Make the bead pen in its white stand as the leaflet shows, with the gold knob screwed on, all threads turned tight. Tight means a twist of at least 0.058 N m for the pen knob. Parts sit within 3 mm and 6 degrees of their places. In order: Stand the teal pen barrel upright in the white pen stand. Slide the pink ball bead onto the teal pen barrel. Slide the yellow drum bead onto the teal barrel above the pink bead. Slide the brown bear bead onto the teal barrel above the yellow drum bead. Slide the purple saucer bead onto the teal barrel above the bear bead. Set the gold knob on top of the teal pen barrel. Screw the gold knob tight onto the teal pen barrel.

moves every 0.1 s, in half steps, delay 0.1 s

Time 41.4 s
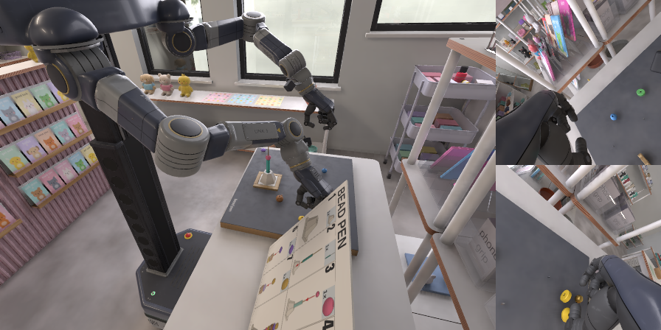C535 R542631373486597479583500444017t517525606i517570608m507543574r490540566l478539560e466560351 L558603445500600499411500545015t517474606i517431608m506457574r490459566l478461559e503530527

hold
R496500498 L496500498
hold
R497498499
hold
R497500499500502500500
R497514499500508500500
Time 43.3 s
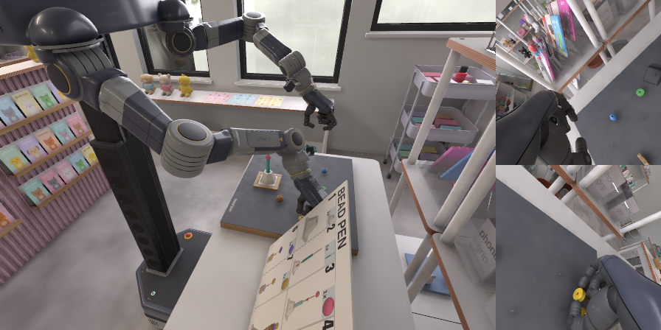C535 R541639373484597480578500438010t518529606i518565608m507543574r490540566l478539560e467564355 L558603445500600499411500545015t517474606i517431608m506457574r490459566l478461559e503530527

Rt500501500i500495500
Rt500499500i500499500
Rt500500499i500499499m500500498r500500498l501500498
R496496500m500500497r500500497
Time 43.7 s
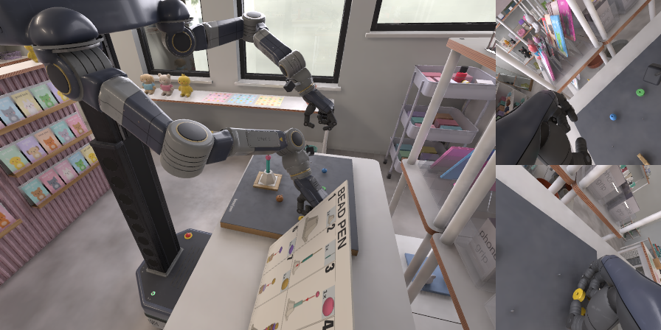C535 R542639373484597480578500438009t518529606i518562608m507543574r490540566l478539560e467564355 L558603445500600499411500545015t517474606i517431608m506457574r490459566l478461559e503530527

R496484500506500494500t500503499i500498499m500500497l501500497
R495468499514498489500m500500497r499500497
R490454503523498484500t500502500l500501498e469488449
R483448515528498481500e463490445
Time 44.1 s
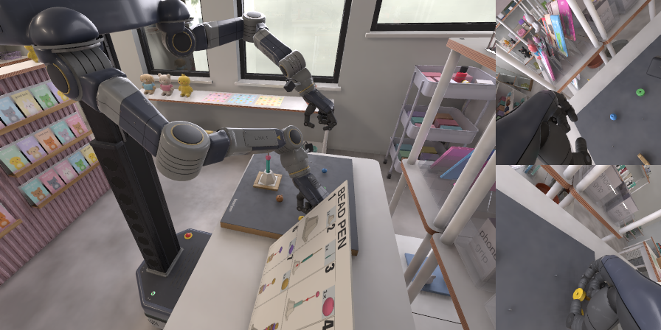C535 R541634373489599487579500438007t518530606i518562608m507544571r490540563l479539557e463563348 L558603445500600499411500545015t517474606i517431608m506457574r490459566l478461559e503530527

R477450523530498480500r500501499
R475456529530498480500m500500499
R476458533530498480500 L498498501
R475460536530498480500
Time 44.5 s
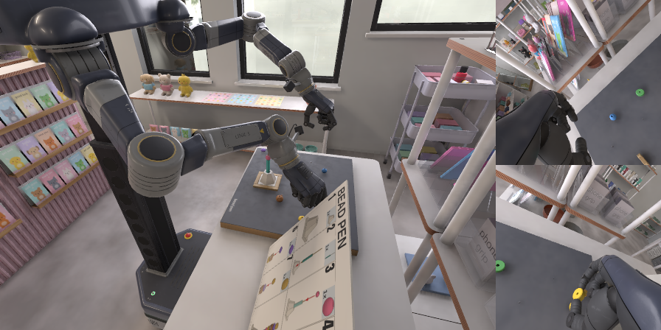C535 R537624380505599509580502440007t518530606i518562608m507544569r490541561l479540556e452565338 L558603445500600499411500545015t517474606i517431608m506457574r490459566l478461559e503530527

R473460537530498480500e452520475
R472460535530498480500e452520478
R474462534530498480500e450524483
R474462534530498480500e449530489
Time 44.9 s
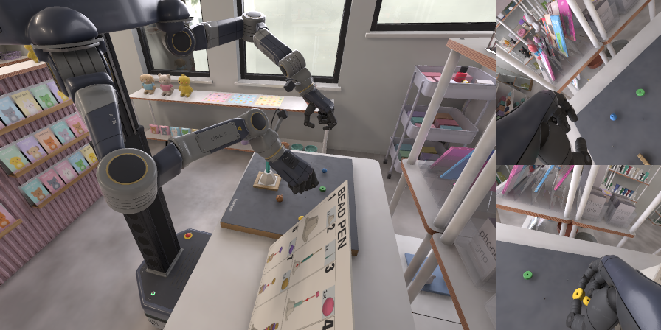C535 R532615389520593531581502441007t518530606i518562608m507544569r490541561l479540556e441570333 L558603445500600499411500545015t517474606i517431608m506457574r490459566l478461559e503530527

R474462534530498480500e448534494
R475462536529498478500e448536499
R475462536529496478500
R473464537530496480500
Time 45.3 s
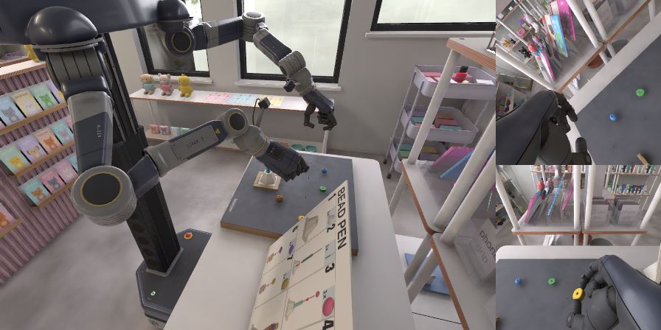C535 R528606397534579551582502443007t518530606i518562608m507544569r490541561l479540556e430578333 L558603445500600499411500545015t517474606i517431608m506457574r490459566l478461559e503530527

R474466539530498480500
R474468542530498480500
R472472543530498480500
R470478544532498479500e444546538
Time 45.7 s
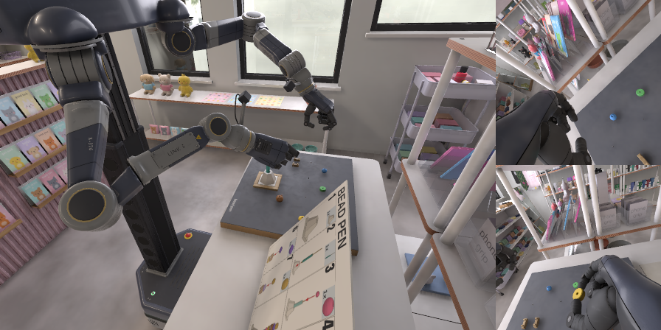C535 R523597406543560568584502445007t518530606i518562608m507544569r490541561l479540556e418588339 L558603445500600499411500545015t517474606i517431608m506457574r490459566l478461559e503530527

R470486546531498477500
R471496548529496478500
R474502546526496482500
R476506538521498485500
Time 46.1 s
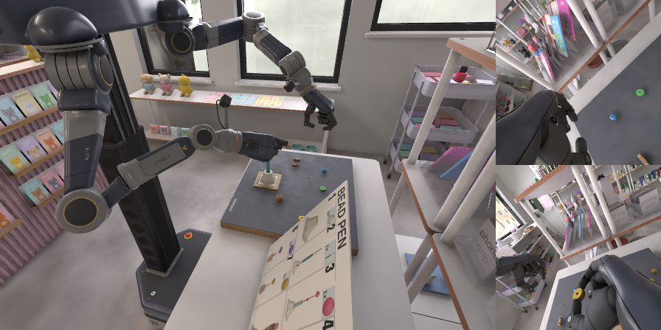C535 R517594417549535580585500447007t518530606i518562608m507544569r490541561l479540556e404598351 L558603445500600499411500545015t517474606i517431608m506457574r490459566l478461559e503530527

R485504521512500493500
R494500506
R498500501500498500500
hold
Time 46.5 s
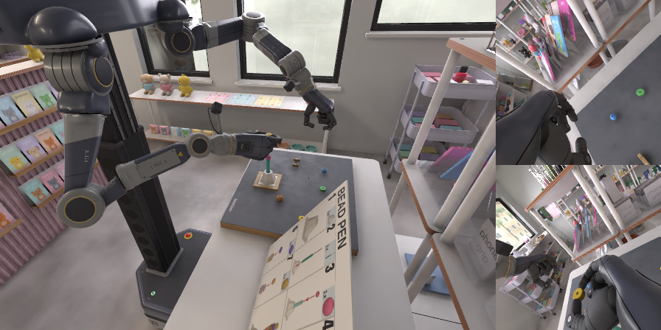C535 R515594421551526582585500447007t518530606i518562608m507544569r490541561l479540556e401600355 L558603445500600499411500545015t517474606i517431608m506457574r490459566l478461559e503530527

hold
L475494513500506500500
L450488525500512500500
L431484537500518500500e466480548
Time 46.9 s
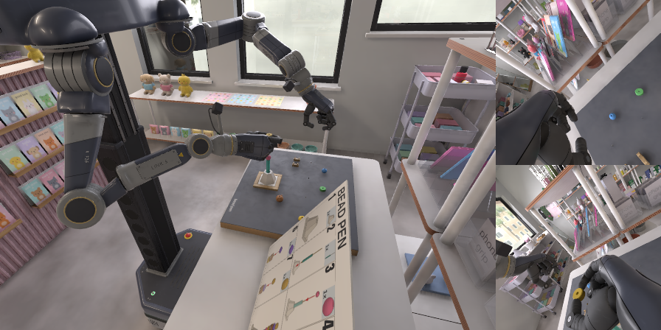C535 R515595421550527582585500448007t518530606i518562608m507544569r490541561l479540556e401600355 L555602447500600500412500547015t517474606i517431608m506457574r490459566l478461559e500529531

L421482540500522500500e458474554
L416482543500524500500e447474560
L415484544501524502500e444476555
L415484544501524502500e439472550
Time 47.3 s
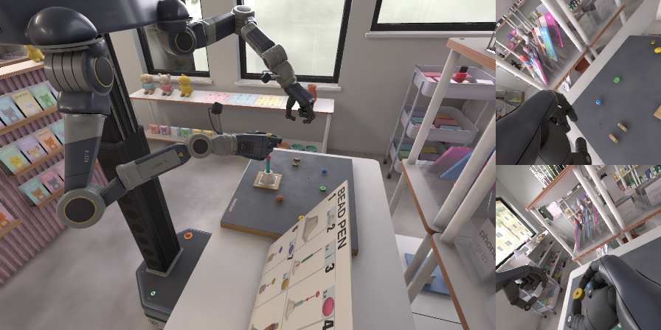C535 R515595421550527582585500448007t518530606i518562608m507544569r490541561l479540556e401600355 L538599456501600500421501561015t517474606i517431608m506457574r490459566l478461559e489524544

L416482543501524502500e434470549
L423484539501520502500e435474544
L432486534500518500500e439476534
L445490526501516502500
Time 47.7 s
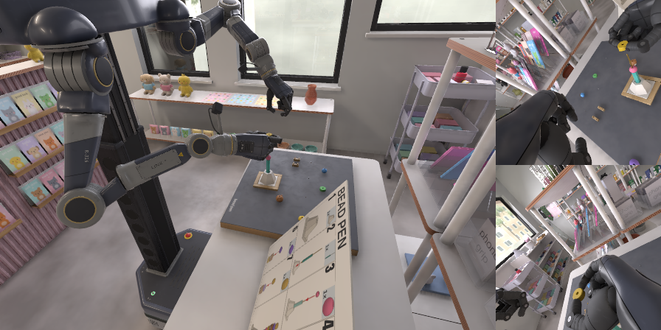C535 R515595421550527582585500448007t518530606i518562608m507544569r490541561l479540556e401600355 L521595465501600500432500573015t517474606i517431608m506457574r490459566l478461559e474518554

L462492518501512502500
L479496508
hold
hold
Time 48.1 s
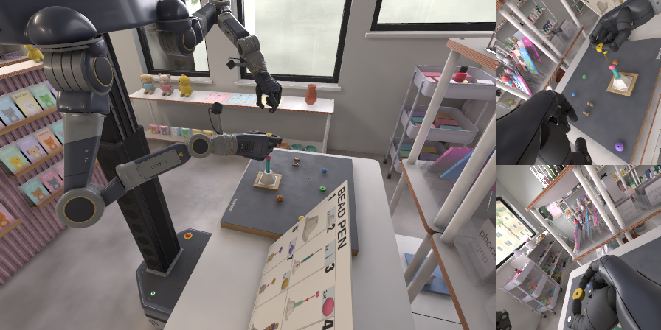C535 R515595421550527582585500448007t518530606i518562608m507544569r490541561l479540556e401600355 L514594468500600500437500578015t517474606i517431608m506457574r490459566l478461559e469516556

hold
hold
hold
R496506500503500501500
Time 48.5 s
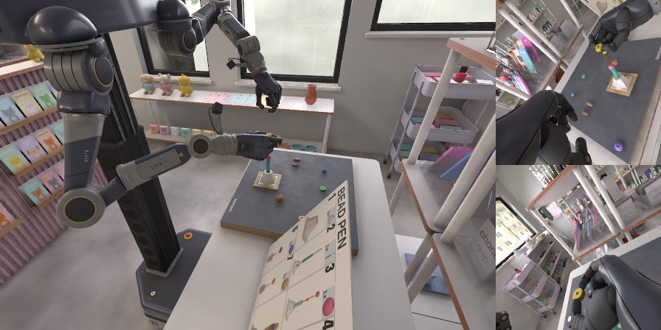C535 R515595421550527582585500448007t518530606i518562608m507544569r490541561l479540556e401600355 L514594468500600500437500578015t517474606i517431608m506457574r490459566l478461559e469516556

R495512499505500504500
R495514499505500504500
R497514499505500504500 L497498499
R497512499
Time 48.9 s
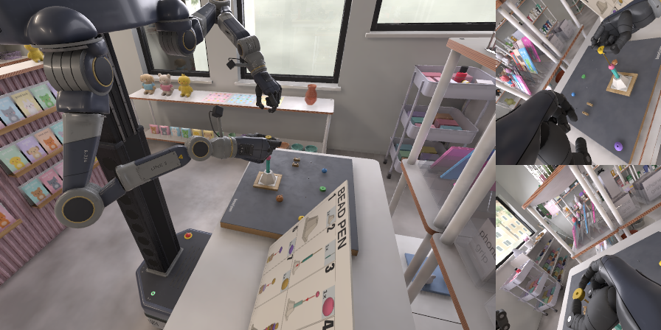C535 R515598421550525583585504448007t518530606i518562608m507544569r490541561l479540556e400600355 L514594468500600500437500578015t517474606i517431608m506457574r490459566l478461559e469516556

R496510500
R497508499
R497506499
R497506499
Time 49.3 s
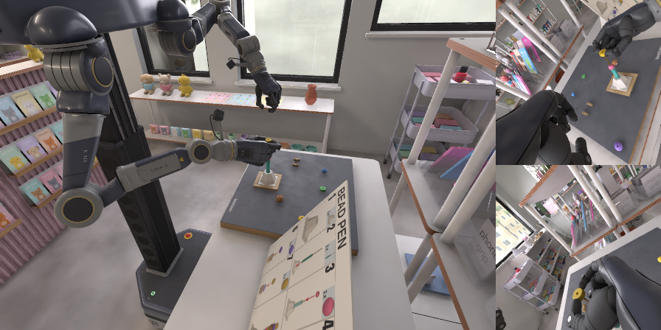C535 R514600421549525583585505448007t518530606i518562608m507544569r490541561l479540556e399600355 L514594468500600500437500578015t517474606i517431608m506457574r490459566l478461559e469516556

R497508499
R496514498
R496522498
R498528497
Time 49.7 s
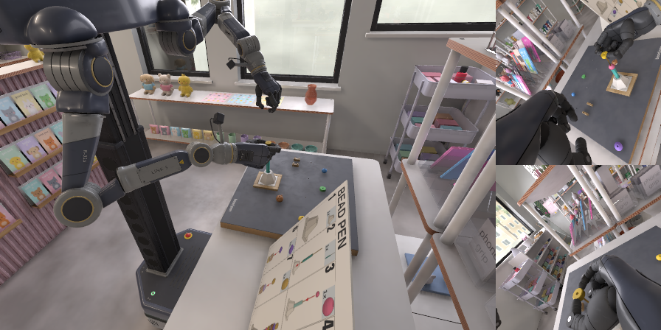C535 R514603421549525583585505448007t518530606i518562608m507544569r490541561l479540556e398600356 L514594468500600500437500578015t517474606i517431608m506457574r490459566l478461559e469516556

R498532497
R496528498
R496520498
R496510498
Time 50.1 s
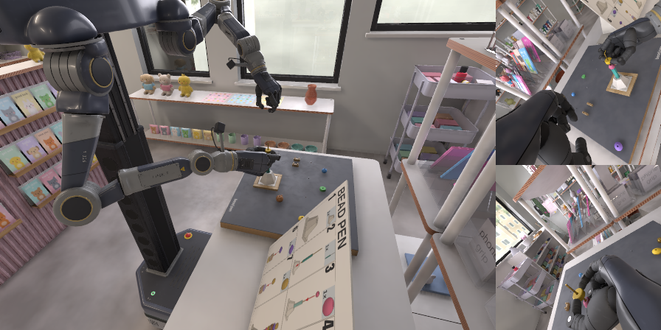C535 R514609421549525583585505448007t518530606i518562608m507544569r490541561l479540556e397601357 L514594468500600500437500578015t517474606i517431608m506457574r490459566l478461559e469516556

hold
hold
hold
R497506499
R497512499
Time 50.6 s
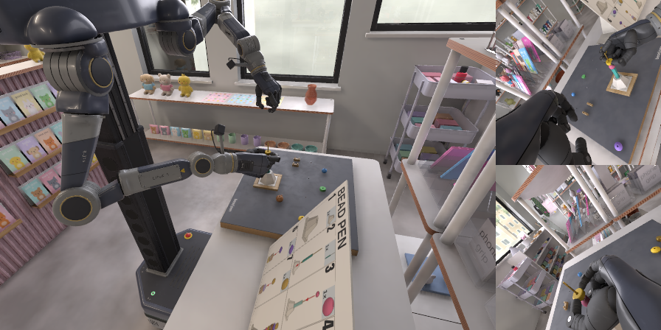C535 R514610420549525583585505448007t518530606i518562608m507544569r490541561l479540556e396601358 L514594468500600500437500578015t517474606i517431608m506457574r490459566l478461559e469516556

R498510501
hold
hold
hold
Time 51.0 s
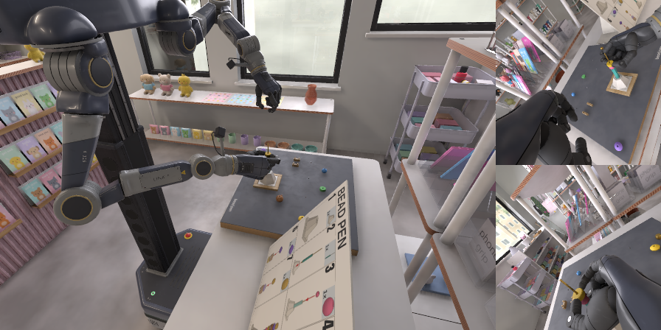C535 R514612421549525583585505448007t518530606i518562608m507544569r490541561l479540556e396601358 L514594468500600500437500578015t517474606i517431608m506457574r490459566l478461559e469516556

Ri500499500
Rt499500500i500499500
Rt500498500i500502500
Rt500496501i500503500
Rt500496500i500504500
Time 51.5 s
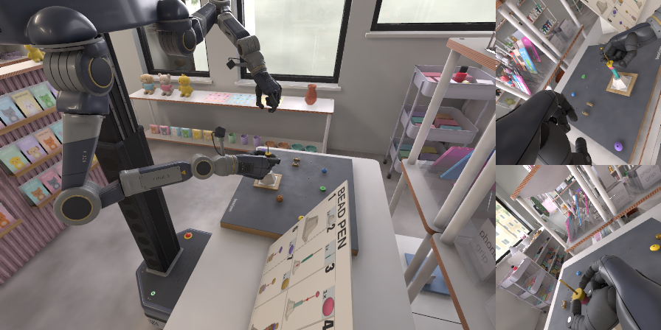C535 R514612421549525583585505448010t518529607i518563608m507544569r490541561l479540556e396601358 L514594468500600500437500578015t517474606i517431608m506457574r490459566l478461559e469516556

Rt499494501i499507500m500500501r500500501l500500501
Rt499496500m500500503r500500502l500500502
Rm500500504r500499503l500499502
Rt500499499r500500502l500499502
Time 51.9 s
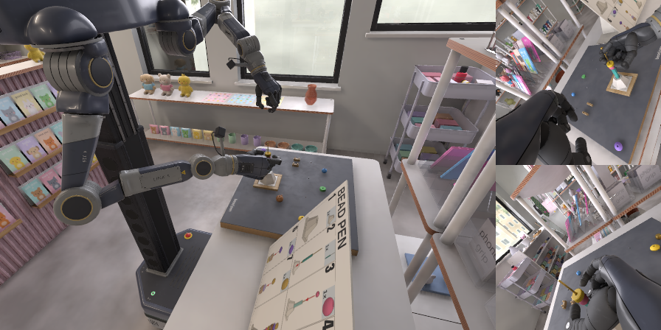C535 R514612421549525583585505448019t517523607i517570608m507543572r490541563l478540558e396601358 L514594468500600500437500578015t517474606i517431608m506457574r490459566l478461559e469516556

Ri500501500m499500502r500500502
R495492491492498502500r500500502l501500501
R488478479478494506500m500500501
R484468473468490510500m500500501
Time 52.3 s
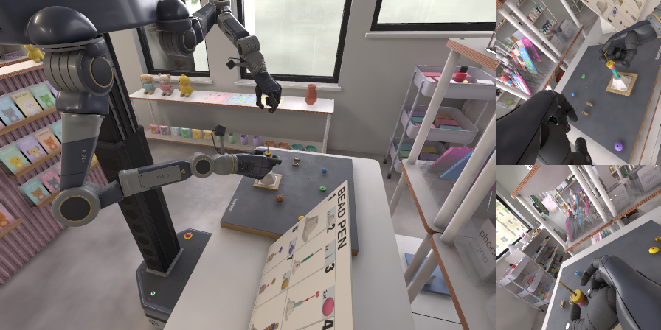C535 R513610419547533582586503449019t517523606i517571608m506543574r490540566l479539559e398598352 L514594468500600500437500578015t517474606i517431608m506457574r490459566l478461559e469516556

R482464471467490511500
R486472469467490511500e551432414
R493486465467488511500
R501500467467488511500
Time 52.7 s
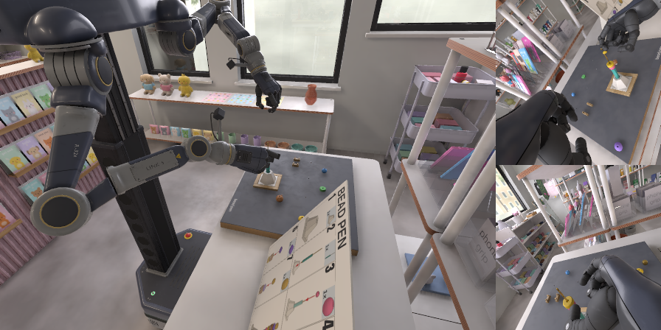C535 R510605411537556574590498457019t517523606i517571608m506543574r490540566l479539559e409583333 L514594468500600500437500578015t517474606i517431608m506457574r490459566l478461559e469516556

R508512470467490508500
R511522472467490508500
R512526474467490511500
R514528477467490511500e568438480
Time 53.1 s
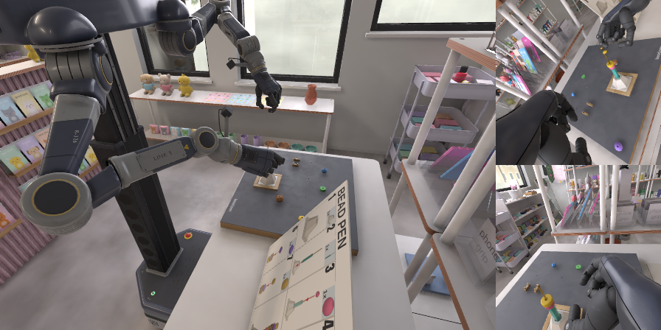C535 R513611404526576560594495465019t517523606i517571608m506543574r490540566l479539559e421570325 L514594468500600500437500578015t517474606i517431608m506457574r490459566l478461559e469516556

R515528479467490511500
R516530481467490511500
R515530482467490511500
R515530482467490511500
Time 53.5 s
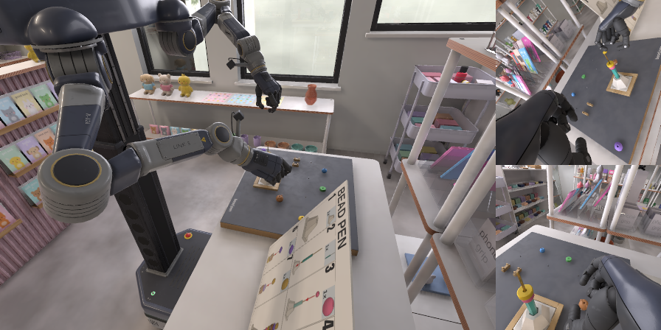C535 R516618399515590540596495474019t517523606i517571608m506543574r490540566l479539559e435559324 L514594468500600500437500578015t517474606i517431608m506457574r490459566l478461559e469516556

R515532482466490509500
R516532484466488509500e562462521
R514532485467488511500
R512534488467490511500
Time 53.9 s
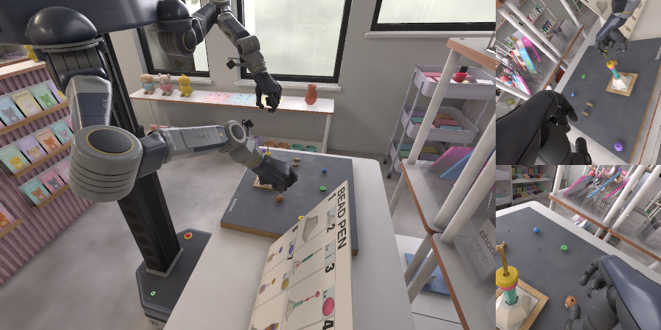C535 R520625395506598516599497484019t517523606i517571608m506543574r490540566l479539559e448551329 L514594468500600500437500578015t517474606i517431608m506457574r490459566l478461559e469516556

R506536494468492510500
R502528499476494507500
R499512498
hold
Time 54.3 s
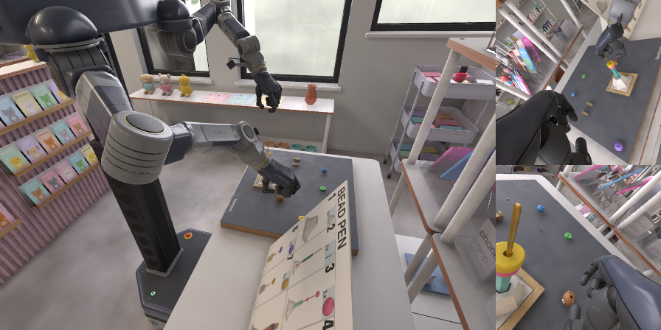C535 R521632393500600500599500488019t517523606i517571608m506543574r490540566l479539559e455550334 L514594468500600500437500578015t517474606i517431608m506457574r490459566l478461559e469516556

hold
hold
R497514502500498500500
R498528504e504514507
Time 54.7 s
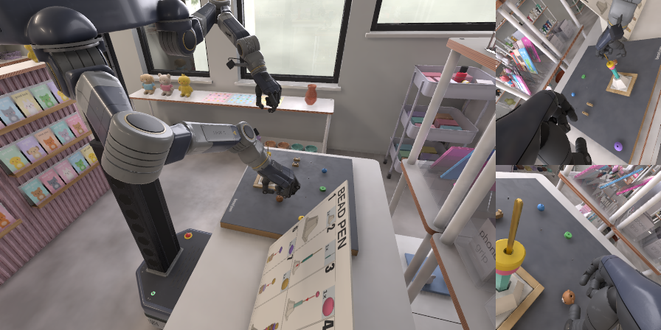C535 R521633393500600500599500489019t517523606i517571608m506543574r490540566l479539559e455551334 L514594468500600500437500578015t517474606i517431608m506457574r490459566l478461559e469516556

R498528504e504514507
R498522501e501514506
R497518499e500512504
R497514499501500497500e499510503
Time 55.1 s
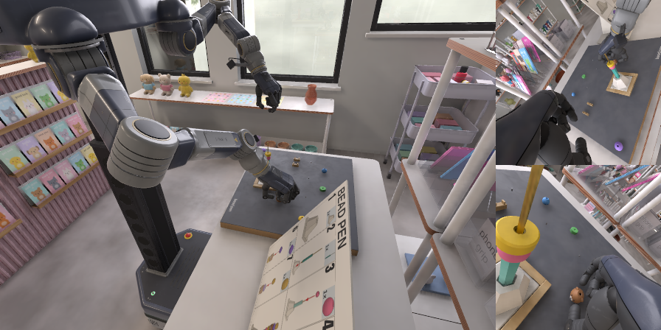C535 R521638394500600500599500489019t517523606i517571608m506543574r490540566l479539559e456554336 L514594468500600500437500578015t517474606i517431608m506457574r490459566l478461559e469516556

Re499506503
hold
R497500499
Rt500504500i500495500
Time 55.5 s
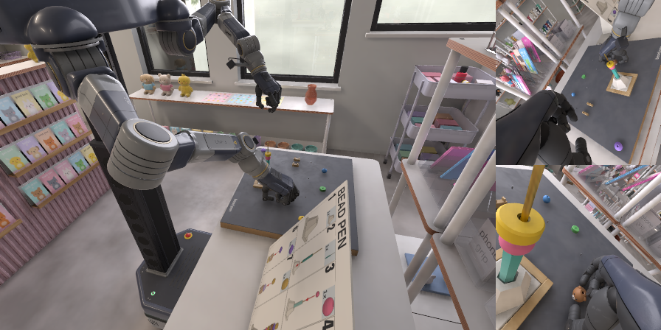C535 R521639394501600500599499489019t517523606i517571608m506543574r490540566l479539559e455555336 L514594468500600500437500578015t517474606i517431608m506457574r490459566l478461559e469516556

Rt500505500
Ri500495500
Ri501495500
Ri501495500
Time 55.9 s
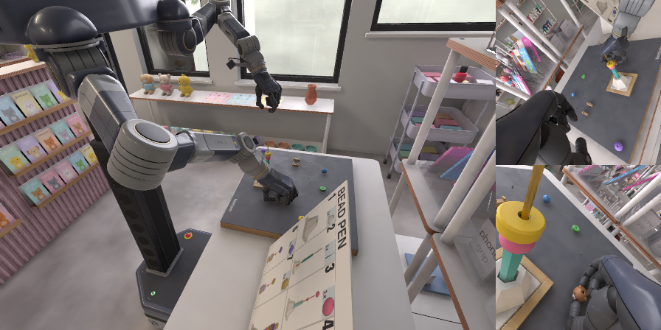C535 R521639394501600500599499489012t517527606i517565608m506543574r490540566l479539559e455555336 L514594468500600500437500578015t517474606i517431608m506457574r490459566l478461559e469516556

Rt501502500i501495500
Rt500503500i500494499
Rt500500499i500498499
R497496499500498500500t500500499m500500498r500500498l500500499
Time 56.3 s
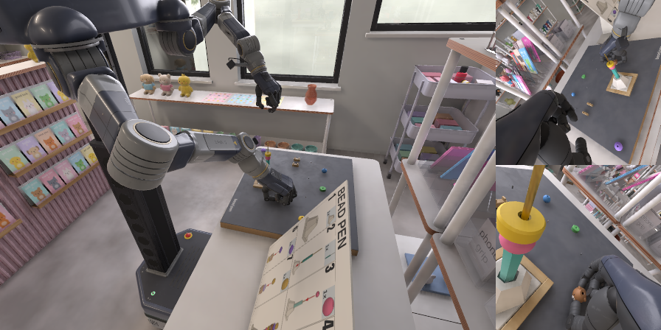C535 R521639394501600500599499489009t517528607i518562609m506543574r490540566l479539559e455555336 L514594468500600500437500578015t517474606i517431608m506457574r490459566l478461559e469516556

R497484499500496500500t500501499m500500497r500500497l500500498
R498470501500492500500t500502500i500497499m500500497
R496450505500486500500m500500497r500501498l500501498
R495434510500482500500e503440486
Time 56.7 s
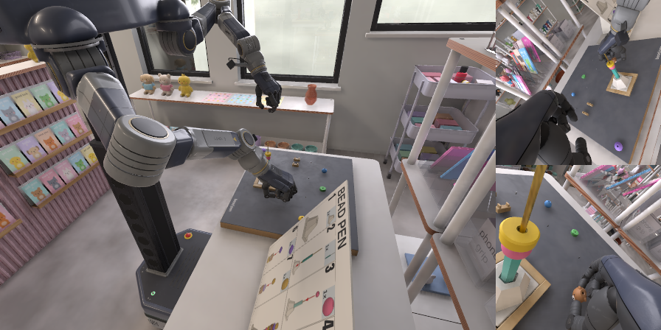C535 R521633394500600500600500496009t517529606i518562608m506543571r490540563l479539557e455550334 L514594468500600500437500578015t517474606i517431608m506457574r490459566l478461559e469516556

R492420519500476500500
R489410525500472500500
R489404528500472500500e498418497
R488404531500472500500e498414501
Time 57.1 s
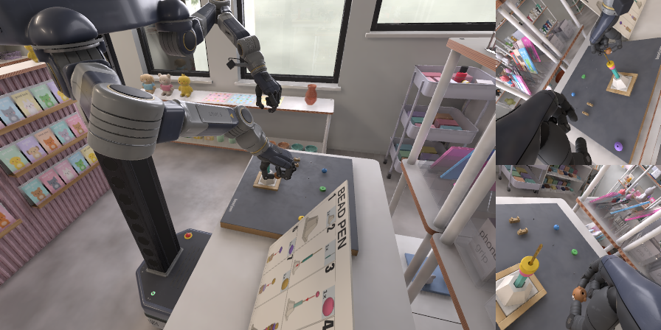C535 R519614399501600500599499515009t517529607i518562608m506543570r490541563l479540556e455533332 L514594468500600500437500578015t517474606i517431608m506457574r490459566l478461559e469516556

R487406536501472502500e497418507
R485414544501472502500e500432512
R480440556500474500500e511456519
R477468563500478500500e521478523
